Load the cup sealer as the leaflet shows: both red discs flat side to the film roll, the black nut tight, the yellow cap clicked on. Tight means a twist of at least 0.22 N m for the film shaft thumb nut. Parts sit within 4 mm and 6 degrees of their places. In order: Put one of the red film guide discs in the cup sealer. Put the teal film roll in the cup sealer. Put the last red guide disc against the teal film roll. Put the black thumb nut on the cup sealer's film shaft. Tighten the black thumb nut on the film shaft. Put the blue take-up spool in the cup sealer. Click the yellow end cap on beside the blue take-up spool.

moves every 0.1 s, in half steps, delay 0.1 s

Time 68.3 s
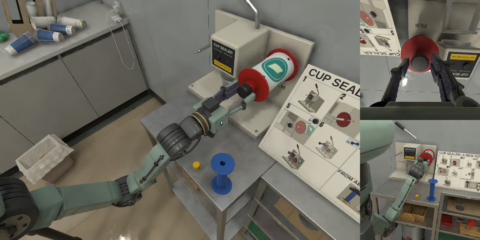C549 R529609363579500561440515578051e425681324

R500500500415500434500
R500500500413500433500
R500500500416500435500
R500500500415500434500
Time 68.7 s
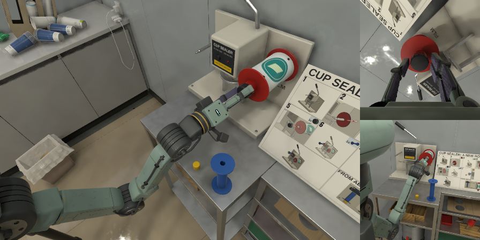C549 R529609363579500561470587539051e429683315

R500500500416498435500
R500500500416498435500e511502476
R500500500423500440500
R500500500452500461500
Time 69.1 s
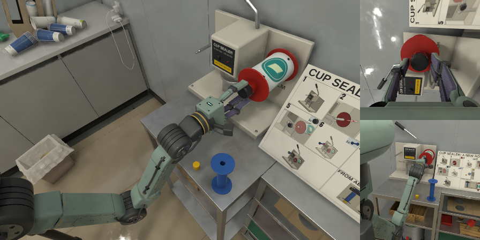C549 R529610363579500561510599487051e431683311

R501500498481500486500
R500500500
hold
R500500500506500505485
